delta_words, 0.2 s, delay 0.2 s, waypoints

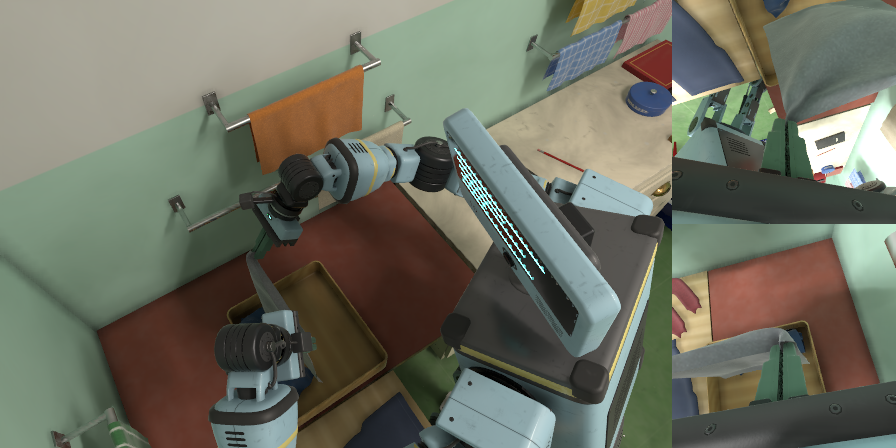R -193 883 520, -50 81 -31, -53 0 85, 2. L -77 865 308, 36 87 33, -13 -30 95, 2. Base. Camera 1220, -3 83 55, 100 3 0

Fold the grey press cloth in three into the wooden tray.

R right 3 down 6 away 1 tipaway 0 close 2 L right 3 down 6 away 2 tipright 1 close 2 B500500500
